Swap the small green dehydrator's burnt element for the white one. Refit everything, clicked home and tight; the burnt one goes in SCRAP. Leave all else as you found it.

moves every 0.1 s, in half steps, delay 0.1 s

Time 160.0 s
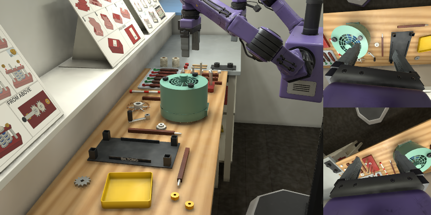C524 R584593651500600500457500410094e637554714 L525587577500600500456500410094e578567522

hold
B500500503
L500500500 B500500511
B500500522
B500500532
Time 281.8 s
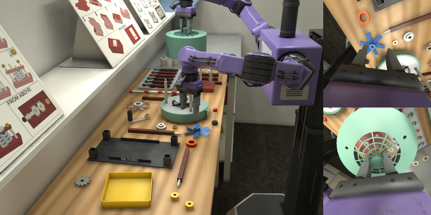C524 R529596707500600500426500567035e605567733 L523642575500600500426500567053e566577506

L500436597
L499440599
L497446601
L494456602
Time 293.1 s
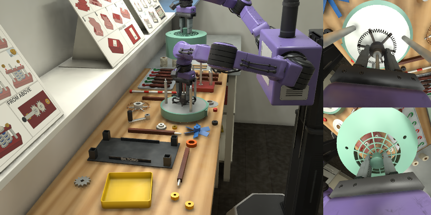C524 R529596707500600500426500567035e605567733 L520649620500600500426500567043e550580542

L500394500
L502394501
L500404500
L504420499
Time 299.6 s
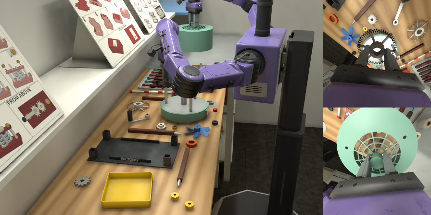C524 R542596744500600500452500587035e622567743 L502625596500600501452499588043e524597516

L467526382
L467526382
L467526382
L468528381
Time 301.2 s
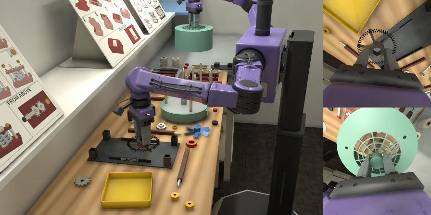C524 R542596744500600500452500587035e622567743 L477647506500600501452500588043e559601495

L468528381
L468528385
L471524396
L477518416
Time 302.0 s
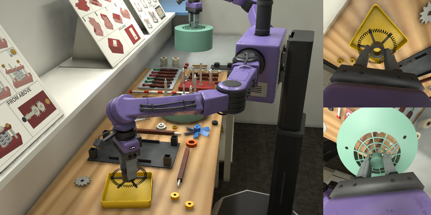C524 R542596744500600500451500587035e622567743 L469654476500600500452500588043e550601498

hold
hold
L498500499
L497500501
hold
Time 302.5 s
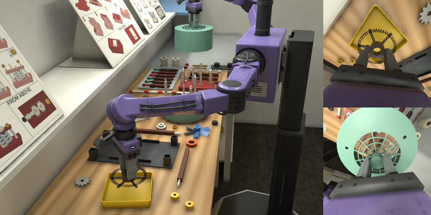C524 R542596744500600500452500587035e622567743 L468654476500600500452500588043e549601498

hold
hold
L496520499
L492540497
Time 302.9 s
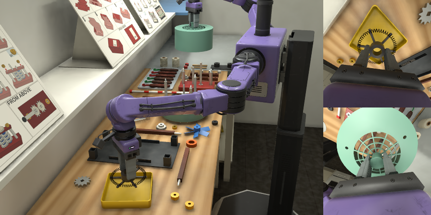C524 R542596744500600500452500587035e622567743 L468654476500600500452500588043e549601499

L494554498
L496556499
L500546500
L502534501
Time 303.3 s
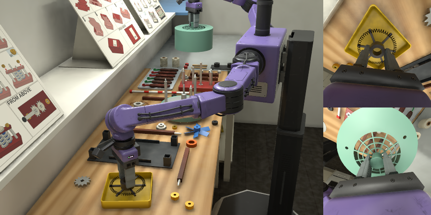C524 R542596744500600500452500587035e622567743 L467664476500600500452500588043e547602499

hold
L502506501
hold
hold
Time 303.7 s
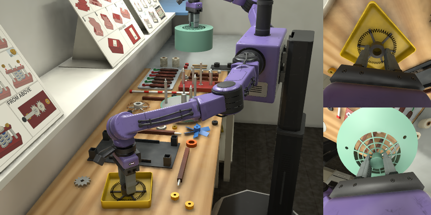C524 R542596744500600500452500587035e622567743 L467668476500600500452500588043e547602499

L501500498500500500514
hold
hold
L500500500
hold
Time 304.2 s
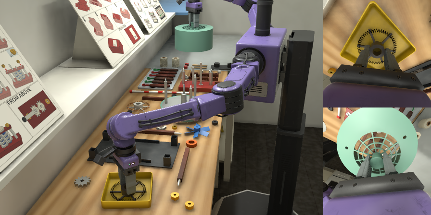C524 R542596744500600500452500587035e622567743 L467668476500600500452500588057e547602499

hold
L501488509
L502468524
L502458554
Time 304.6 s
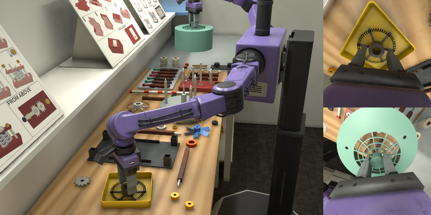C524 R542596744500600500452500587035e622567743 L467665478500600500452500588057e548602499

L506464587
L506476610
L508488622
L508496623
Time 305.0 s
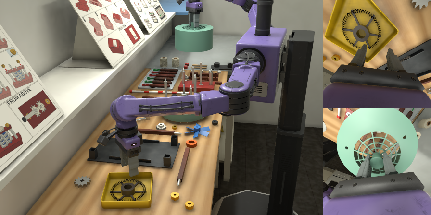C524 R542596744500600500452500587035e622567743 L468660496499600499452500588057e552602497

L507500625
L507502625
L507502625
L507500625
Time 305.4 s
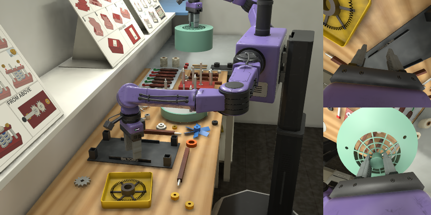C524 R542596744500600500452500587035e622567743 L469660520500600499452500588057e551602498

L507500625
L507502625
L508502623
L508502623
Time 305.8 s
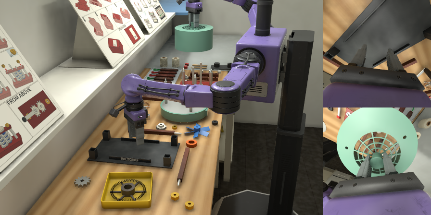C524 R542596744500600500452500587035e622567743 L471660544500600499452500588057e543602501

L508502623
L505502625
L505500625e434500545
Re498502499 L506500623e435504553
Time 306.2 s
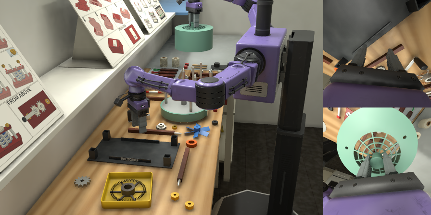C524 R542596744500600500451500587035e622567743 L472660568500600499452500588057e531601509

L506500623e433504559
L503500624e432500567
L499500625e433502576
L493500623e436502586
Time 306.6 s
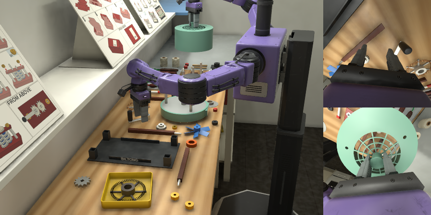C524 R542596744500600500452500587035e622567744 L472660592500600499452500588057e518601522

L487500623e440504593
L483498621e446502600
L479500622e456506607
L477498621
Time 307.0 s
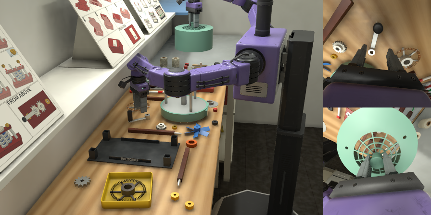C524 R542596744500600500452500587035e622567743 L470660616500600499452501588057e508602541

L477500621
L478498611
L481498595
L485496567
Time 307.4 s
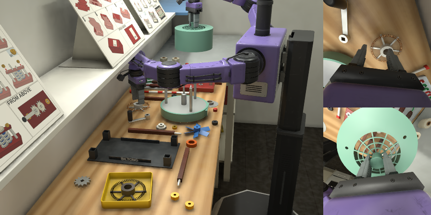C524 R542596744500600500452500587035e622567744 L466660637501600499452501588057e503602562

L491498533
hold
hold
hold
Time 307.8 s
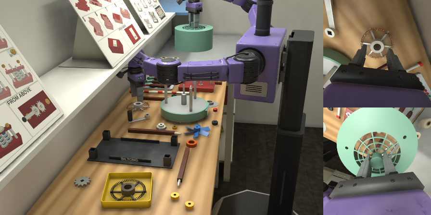C524 R542596744500600500451500587035e622567744 L465660642500600500452500588057e503602567

hold
hold
L501514503
L503528503
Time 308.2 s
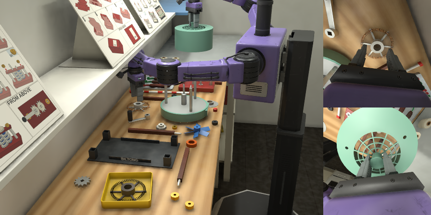C524 R542596744500600500452500587035e622567744 L465661642500600500452500588057e503603567

L503540503
L503540503
L502530501
hold
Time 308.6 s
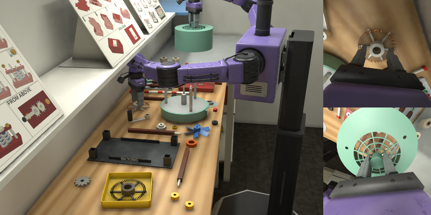C524 R542596744500600500452500587035e622567744 L465668643500600500452500588057e503606568

hold
hold
L500500500500500500460
L500500500500500500460
L500500500500500500460
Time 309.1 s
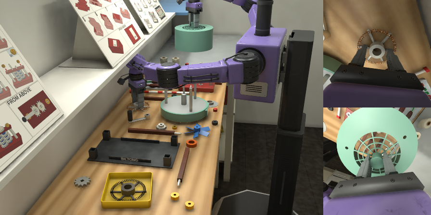C524 R542596744500600500452500587035e622567744 L465669642500600500452500588043e503606568

L500500500500500500490
L502494501500500500490
L504472501500500500490
L511448504
L536450519
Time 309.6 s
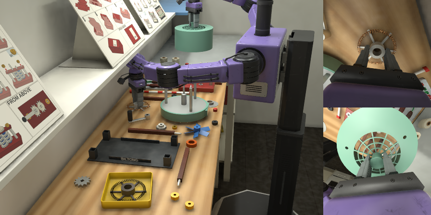C524 R542596744500600500452500587035e622567744 L465666643500600500452500588043e503604568

L562468534
L582488546
L587496549
L587500548
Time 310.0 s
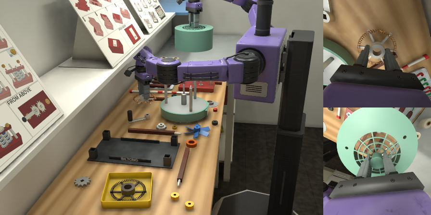C524 R542596744500600500452500587035e622567744 L477660649500600500452500588043e503603570

L586496545
L587486543
L586474539
L579456528
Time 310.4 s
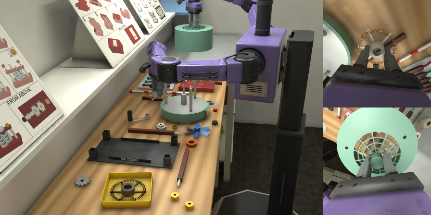C524 R542596744500600500452500587035e622567744 L494659658500600500452500588043e504602575

L572440517e502480518
L562426505
L553418500
L544412494
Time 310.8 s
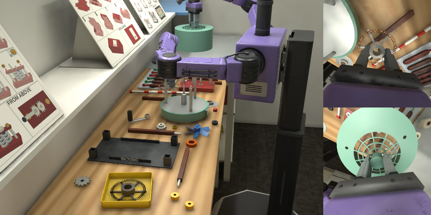C524 R542596744500600500452500587035e622567744 L507647661499600500452500588043e504597577

L541410493
L537408490
L536408489
L533416490
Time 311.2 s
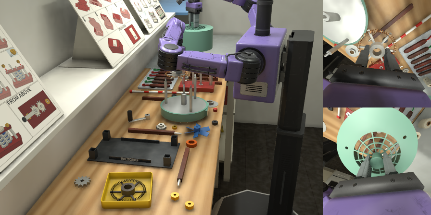C524 R542596744500600500452500587035e622567744 L515630660500600500452500588043e505587577

L528430493
L517456495
hold
L501496498
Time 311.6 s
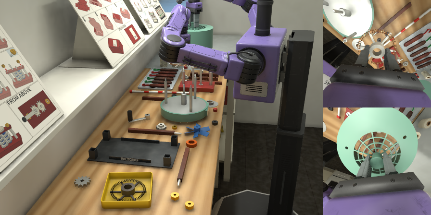C524 R542596744500600500452500587035e622567744 L519618659500600500452500588043e507582578

hold
L501500498
B498500504
B491500517
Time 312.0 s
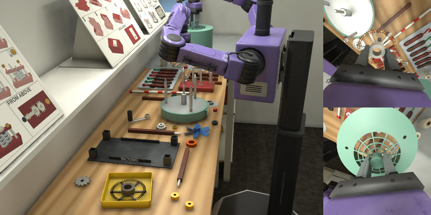C524 R542596744500600500451500587035e622567744 L519618659500600500452500588043e507582577

B482499534
R503494492 L503496492 B474499550
B469498560
R503494492 B466498565
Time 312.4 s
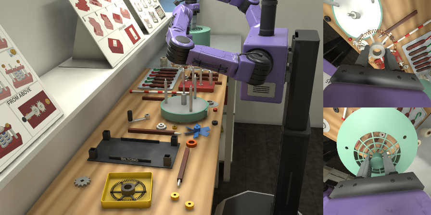C524 R536596732500600500442500581035e614567740 L523619645500600500443500582043e523582559

B467498563
B470498556
B476499544
B485499527
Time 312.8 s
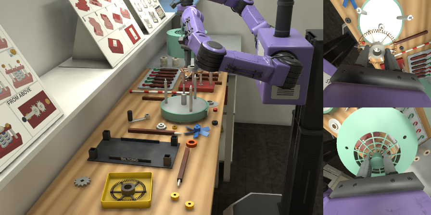C524 R529596710500600500428500569035e605567733 L533618622500600500428500570043e547582540

R499498502 B494500511
R498500506 L496502505
hold
hold
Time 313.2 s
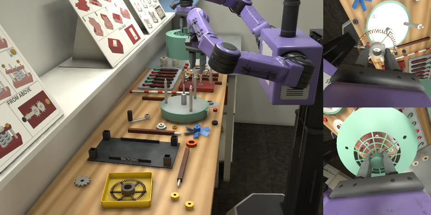C524 R529596707500600500426500567035e604567733 L535618619500600500426500568043e549582539

hold
hold
hold
hold
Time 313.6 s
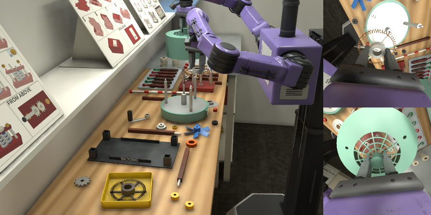C524 R529596707500600500426500567035e604567733 L535618619500600500426500568043e549582539

hold
hold
hold
L473506497
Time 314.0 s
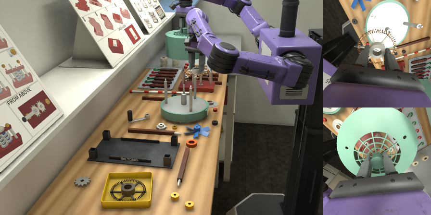C524 R529596707500600500426500567035e604567733 L535618619500600500426500567043e549582538

L444514497
L426518499500498500500
L430518499
L454510499
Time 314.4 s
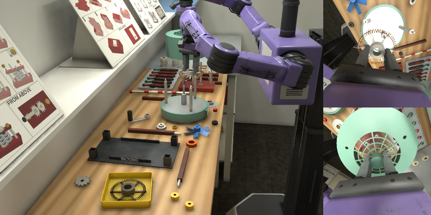C524 R529596707500600500426500567035e604567733 L525621619501600500426501567043e549583541

L480504497
hold
hold
hold
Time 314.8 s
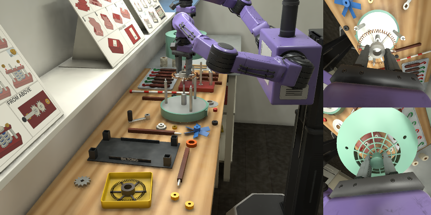C524 R529596707500600500426500567035e604567733 L520622619500600500426500567043e549583541

hold
hold
L504498499
hold
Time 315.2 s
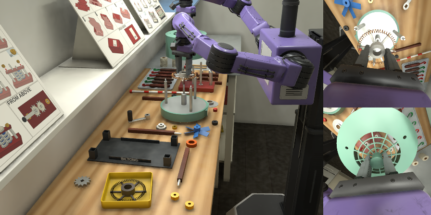C524 R529596707500600500426500567035e604567733 L521622619500600500426500567043e549583541

hold
L500498500
hold
hold
